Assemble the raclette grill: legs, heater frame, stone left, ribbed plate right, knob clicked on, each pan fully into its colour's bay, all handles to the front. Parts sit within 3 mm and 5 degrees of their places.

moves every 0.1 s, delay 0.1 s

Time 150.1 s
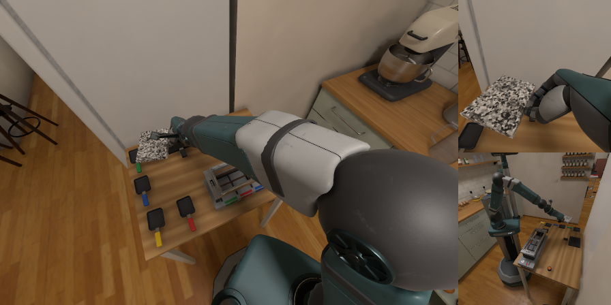C556 R451623345449586497491499600004t515534624i515561625m506545563e532536260 E533556

B457501456
B452501449
R499498498 B448501442
B444502435
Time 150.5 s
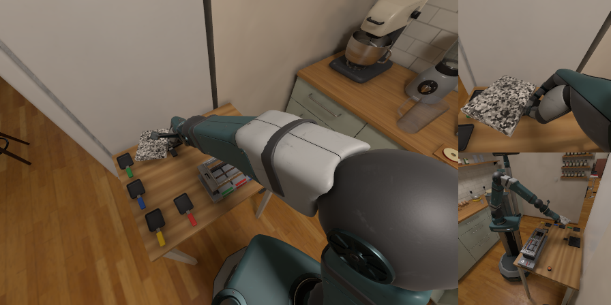C556 R451623345449586497491498600004t516534624i515561625m506545563e532536261 E533556

B441503429
R499498499 B438503425
B435503423
B433504419
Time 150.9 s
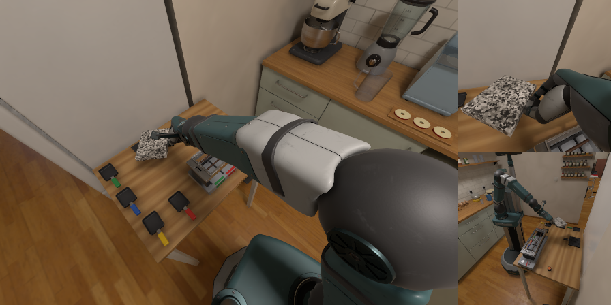C556 R451623345449586497491498600004t516534624i515561625m506545563e532536261 E533556

B432504415
B432505416
B432505416
B434505418
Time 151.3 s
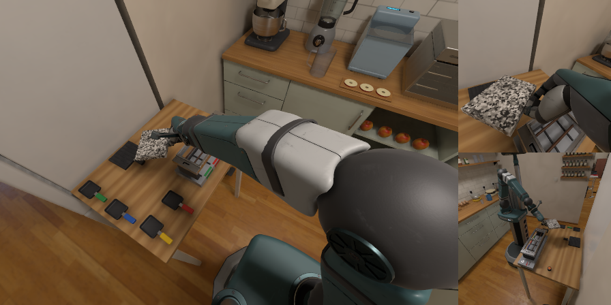C556 R452623345449586497491498600004t516534624i515561625m506545563e532536262 E533556

B435505420
B437505423
B440504427
B443504433
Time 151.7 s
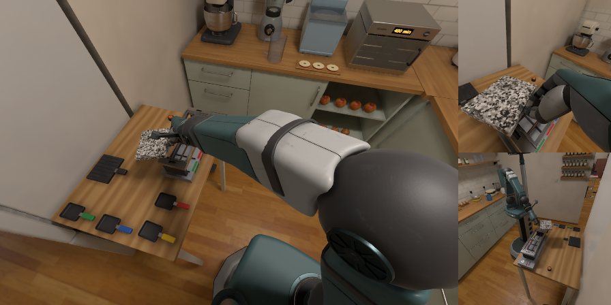C556 R452623345449586497491498600004t516534624i515561625m506545563e532536262 E533556

B447504436
Rt505528487 B452503441
B457503448
B462502455
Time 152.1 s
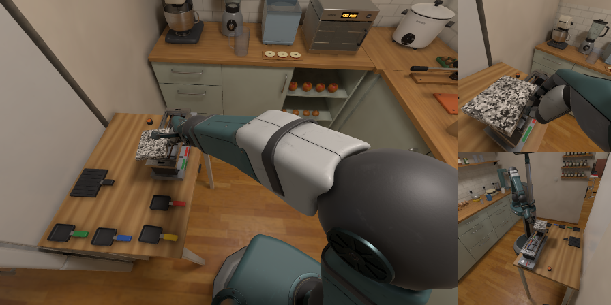C556 R452623345449586497491498600004t516534624i515561625m506545563e532536261 E533556

R499498498 B468502463
R498498498 B474501471
B480501479
B487501486
